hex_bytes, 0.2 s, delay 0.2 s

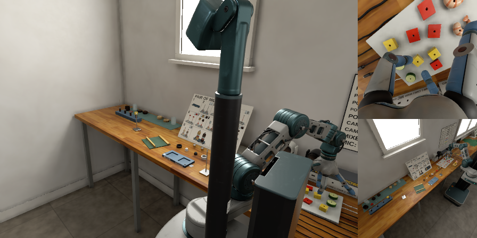R 680 642 904, 0 100 0, 43 0 90, 38, tips 0 -29 158, 124 0 139, 0 28 157, -124 0 138. Base. Camera 1558, 1 33 94, 100 -2 0

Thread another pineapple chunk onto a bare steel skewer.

80780B8DA7FF8007D4C3C800800800800800800800800800800800800800800800
